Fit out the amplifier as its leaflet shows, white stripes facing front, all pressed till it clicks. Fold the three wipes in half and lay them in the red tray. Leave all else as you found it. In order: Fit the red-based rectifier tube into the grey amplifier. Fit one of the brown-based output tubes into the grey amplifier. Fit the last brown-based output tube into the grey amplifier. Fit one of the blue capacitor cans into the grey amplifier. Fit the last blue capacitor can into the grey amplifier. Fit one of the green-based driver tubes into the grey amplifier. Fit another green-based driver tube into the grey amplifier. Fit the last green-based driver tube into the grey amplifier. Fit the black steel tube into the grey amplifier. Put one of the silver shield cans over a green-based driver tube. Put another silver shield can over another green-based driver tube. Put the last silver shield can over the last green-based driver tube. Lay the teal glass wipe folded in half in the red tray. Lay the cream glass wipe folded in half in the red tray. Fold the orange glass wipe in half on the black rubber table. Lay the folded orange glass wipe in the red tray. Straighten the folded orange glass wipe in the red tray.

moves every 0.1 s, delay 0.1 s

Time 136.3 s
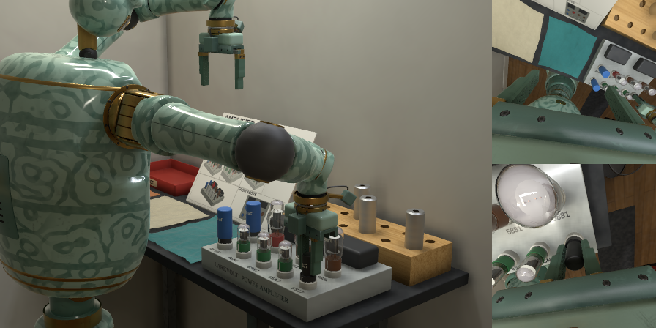C513 R535629573500600500559500419025e512553508 L488550679500600501574500432110e422505708

hold
R499508499
R499505499
R499501499
R499499499
R499497499
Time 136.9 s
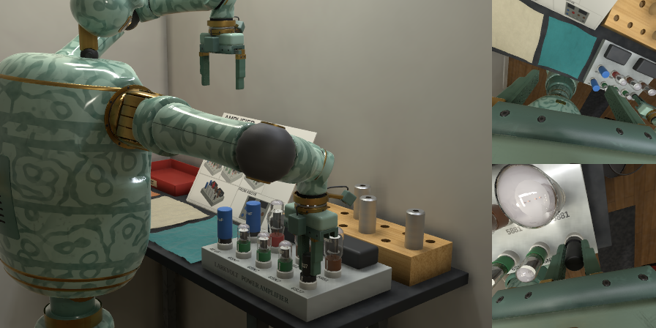C513 R535629573500600500559500419025e512553508 L488551679500600501574501432110e422505708

R499496499
hold
hold
R499496499500500500515
hold
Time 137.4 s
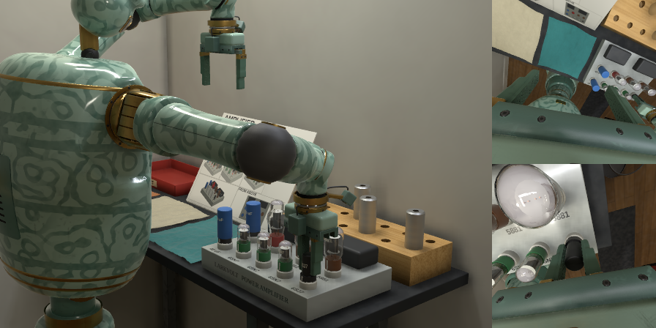C513 R535629573501600500559500419040e512552507 L488550679500600501574501432110e422505708

hold
hold
R500500501
hold
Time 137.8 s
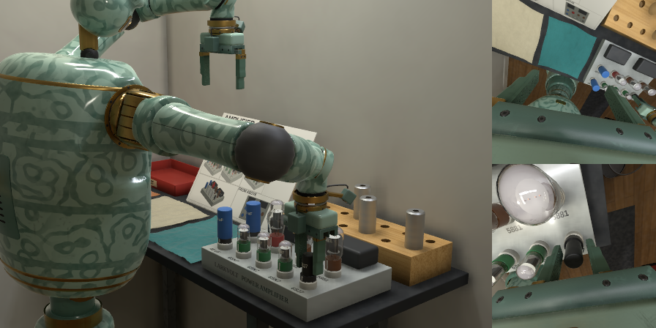C513 R535628572500600500559500419040e512552507 L488550678500600501574501432110e422505708

hold
hold
R500492500500500500516
R500482500
R499471500
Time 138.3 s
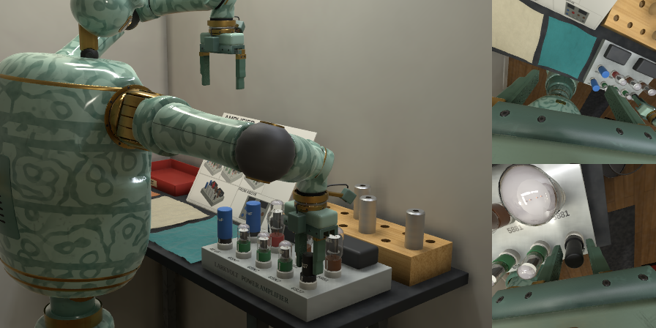C513 R535627573500600500559500419040e512552507 L488550678500600501574501432110e422505708

R499465500
R502462501
R506463504500500501500
R516474511
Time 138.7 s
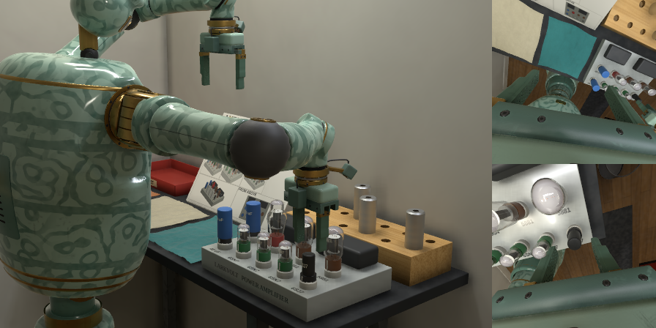C513 R535611573501600500559500419056e510550506 L488550678500600501574501432110e422505708

R527486519
R534495524500499500500
R537498526e528503531
R537499526500499499500
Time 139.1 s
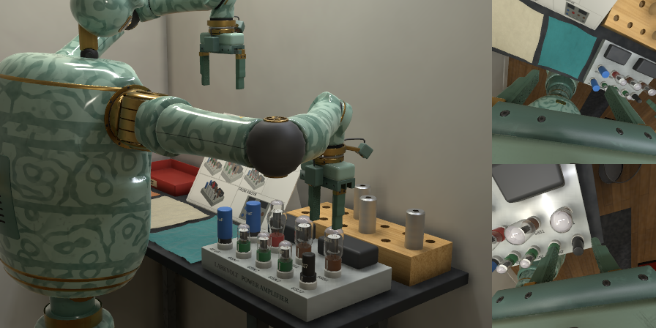C513 R546606581499600500559501420056e520552516 L488551679500600501574501432110e422505708

R538499527500499499500
R537500527500498499500
R538500526
R538500526500499499500
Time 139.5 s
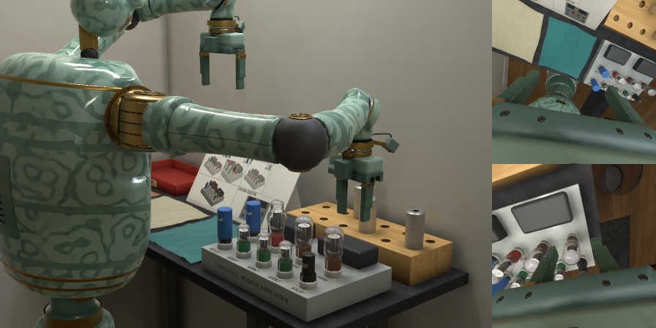C513 R560606591499600500561500421056e527553527 L488550678500600501574501432110e422505708

R538500527
R538499527500499499500
R538499527
R538499527500499499500
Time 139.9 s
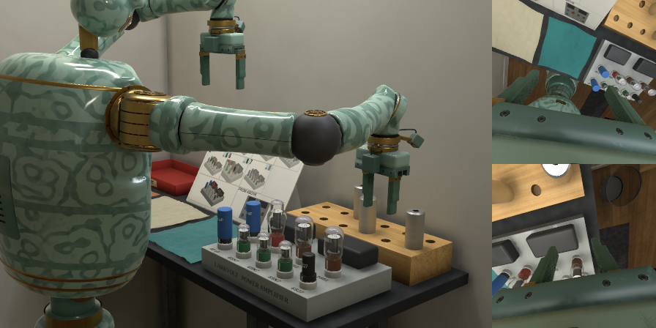C513 R578606604499600500562501422056e535554549 L488550679500600501574501432110e422505708

R538500527500499498500
R536500526500499498500
R532501523500499498500
R523505516
